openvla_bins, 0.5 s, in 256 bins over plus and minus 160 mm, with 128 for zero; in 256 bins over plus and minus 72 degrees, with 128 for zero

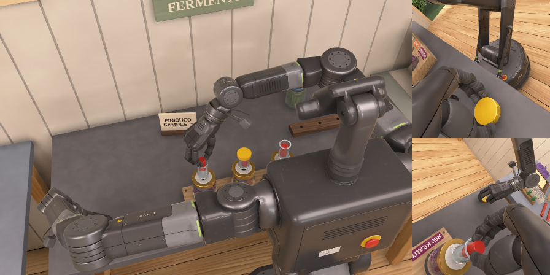R -11 65 1161, 3 67 74, -81 45 -38, 13, tips 14 33 124, 24 60 125, 6 61 125, -10 43 56, -22 42 51. L -312 334 1220, 5 66 75, -99 -8 14, 38, tips 15 -19 124, 24 -72 125, 6 -71 125, -10 -40 66, -22 -39 59. Base. Camera 1134, -5 -66 -75

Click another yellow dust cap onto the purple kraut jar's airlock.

128 129 129 128 128 128 0 128 128 128 128 128 128 128 128 128 128 128 128 128 128 128 128 128 128 128 128 128 55 128 116 125 128 136 126 128 136 125 128 128 125 129 128 125 128 128 128
